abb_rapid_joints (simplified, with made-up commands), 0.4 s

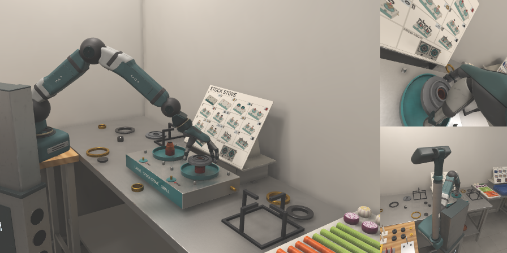R joints 70 41 90 11 -2, 300 -615 135, -2 -2 -100, 37 -93 1, 96, tips 15 -13 122, 21 103 125, 4 107 125. Torso joints 684. Base. Camera -994 -1213 695, 86 43 -29, 45 -89 1
MoveAbsJ [69.9,41.4,89.7,11.3,-2.4], v10, fine, tool0;
g_MoveTo 96.0;
Set_thumb [15.3,-12.9,122.5];
Set_index [21.0,102.6,125.2];
Set_middle [4.0,107.2,124.8];
Set_torso [684.3];
Set_base [0.0,0.0,0.0];

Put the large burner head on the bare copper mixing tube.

MoveAbsJ [68.2,36.2,92.3,13.9,-2.4], v150, fine, tool0;
Set_thumb [15.8,-24.1,116.5];
Set_index [21.0,119.4,116.3];
Set_middle [4.0,120.2,116.9];
